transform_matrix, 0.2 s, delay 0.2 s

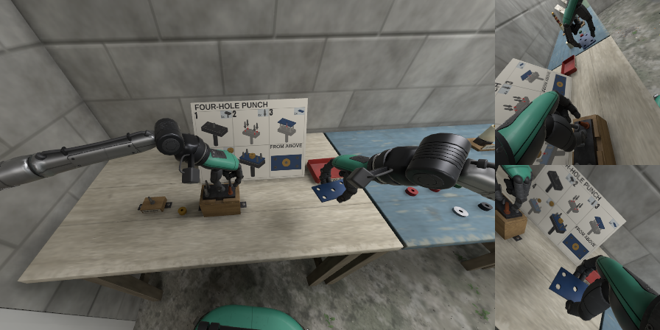R 430 -198 156, 1 0 -100, 94 34 1, 45, tips 15 16 124, 24 76 125, 6 76 125, -10 43 56, -22 42 51. L 440 88 130, -1 0 -100, -48 88 0, 13, tips 15 -27 124, 15 -67 125, 6 -43 74, -10 -40 66, -21 -39 60. Base. Head 5 37. Camera 143 7 515, 71 6 -70, 8 -100 -1
right matrix: -0.343 0.939 0.008 0.430 0.939 0.343 0.002 -0.198 -0.001 0.008 -1.000 0.156; gripper: 0.045; thumb: 0.015 0.016 0.124; index: 0.024 0.076 0.125; middle: 0.006 0.076 0.125; ring: -0.010 0.043 0.056; little: -0.022 0.042 0.051
left matrix: -0.877 -0.480 -0.008 0.440 -0.480 0.877 0.001 0.088 0.006 0.005 -1.000 0.130; gripper: 0.013; thumb: 0.015 -0.027 0.124; index: 0.015 -0.067 0.125; middle: 0.006 -0.043 0.074; ring: -0.010 -0.040 0.066; little: -0.021 -0.039 0.060
base: 0.000 0.000 0.000
head: 0.079 0.649

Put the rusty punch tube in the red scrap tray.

right matrix: -0.343 0.939 0.008 0.430 0.939 0.343 0.002 -0.198 -0.001 0.008 -1.000 0.157; gripper: 0.030; thumb: 0.016 0.037 0.120; index: 0.023 0.065 0.123; middle: 0.005 0.066 0.122; little: -0.021 0.042 0.051
left matrix: -0.877 -0.480 -0.006 0.441 -0.480 0.877 0.000 0.088 0.005 0.003 -1.000 0.117; gripper: 0.014; thumb: 0.015 -0.026 0.124; little: -0.021 -0.039 0.059
